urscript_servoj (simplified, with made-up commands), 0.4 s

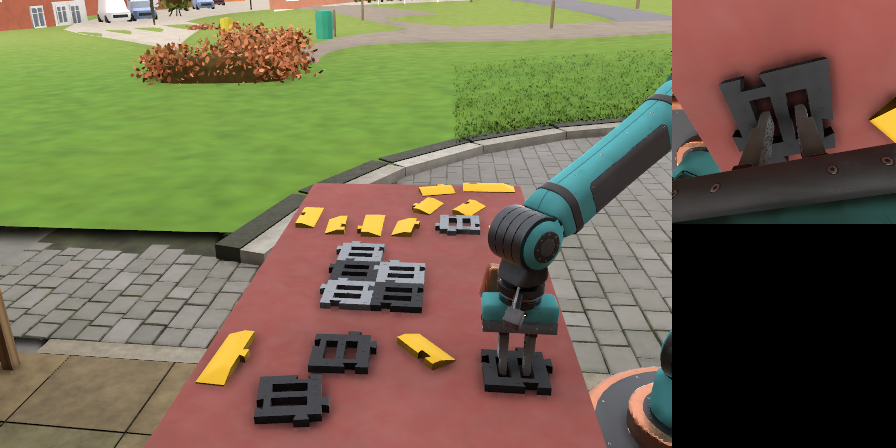R joints -45 -1 117 0 65 127, 451 387 817, 0 0 -100, 99 13 0, 25. Base. Camera 468 1278 1407, 27 -89 -37, -96 -28 -4
servoj([-0.7821, -0.0237, 2.0345, 0.0004, 1.1269, 2.2214])
rq_move(196)
set_base([0.000, 0.000, 0.0000])

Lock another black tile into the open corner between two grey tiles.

servoj([-0.7830, -0.0220, 2.0384, 0.0005, 1.1222, 2.2223])
rq_move(254)
set_base([0.000, 0.000, -0.0001])
